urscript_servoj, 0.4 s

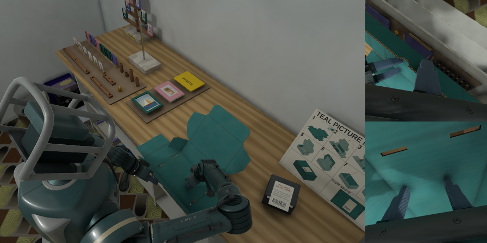R joints 95 26 -124 94 105 -39 -31, 462 -53 867, 2 36 -93, -100 4 0, 60. L joints 29 37 -67 139 21 -82 93, 321 35 902, 44 -39 -81, -10 87 -48, 0. Torso joints 429. Base. Camera 10 -520 1941, 44 53 -73, 77 -64 0
servoj([1.6604, 0.4593, -2.1654, 1.6379, 1.8412, -0.6840, -0.5367]) # right
rq_move(115) # right
servoj([0.5082, 0.6411, -1.1614, 2.4237, 0.3622, -1.4306, 1.6276]) # left
rq_move(255) # left
set_torso([0.429])
set_base([0.000, 0.000, 0.0000])

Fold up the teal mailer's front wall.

servoj([1.6411, 0.4482, -2.1779, 1.6232, 1.8259, -0.6692, -0.5348]) # right
servoj([0.7266, 0.5645, -1.1511, 2.2373, 0.5781, -1.4643, 1.3667]) # left
